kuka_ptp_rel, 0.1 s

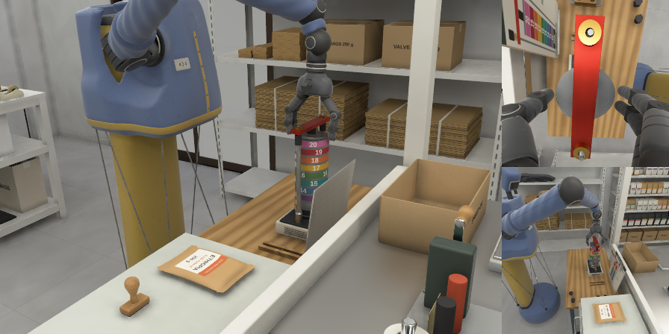R joints 123 25 -121 109 -71 23 -12, 717 -122 1088, -2 -9 -100, -100 0 2, 111, tips 0 -67 177, 15 66 178, -15 66 178. Torso joints 719. Base. Camera 1409 -1475 1556, -53 77 -36, 83 55 -4

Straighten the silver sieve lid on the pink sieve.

PTP_REL {A1 -0.03, A2 0.03, A3 0.01, A4 -0.05, A5 0.04, A6 0.07, A7 -0.12}
GRIP(110.0)
SET_thumb({thumb_x 0.0, thumb_y 1.3, thumb_z 0.0})
SET_index({index_x 0.0, index_y -1.5, index_z 0.0})
SET_middle({middle_x 0.0, middle_y -1.4, middle_z 0.0})
